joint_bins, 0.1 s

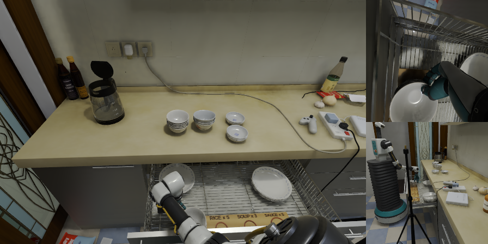R joints 15 5 65 2 -83 -26, 356 -293 649, -61 -28 -74, 67 31 -67, 10, tips 15 34 124, 21 60 125, 4 59 124, -12 54 121, -27 57 110. Torso joints 373. Base. Head -38 37. Camera 71 -56 1488, 62 -49 -62, -61 -79 1

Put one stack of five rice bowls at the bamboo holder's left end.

127 128 129 128 128 128 43 128 126 128 127 129 128 128 130 128 128 130 128 128 130 128 128 128 128 128 128 128
